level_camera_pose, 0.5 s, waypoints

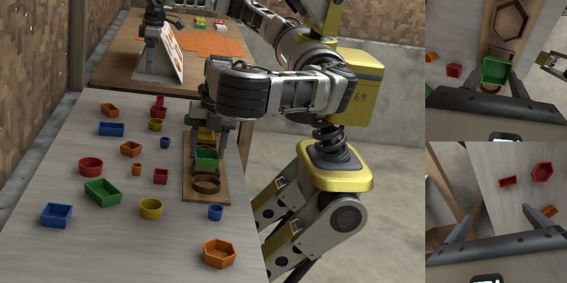R -143 448 1605, 0 100 0, 5 0 -100, 110. L 59 513 1100, 0 100 -1, 100 0 9, 57. Base. Camera 581, 6 40 91, 99 -14 0
R464612651500600500505500400110 L515628525500600499600500509057 B500500500

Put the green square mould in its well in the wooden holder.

L516629527500600500600500505053
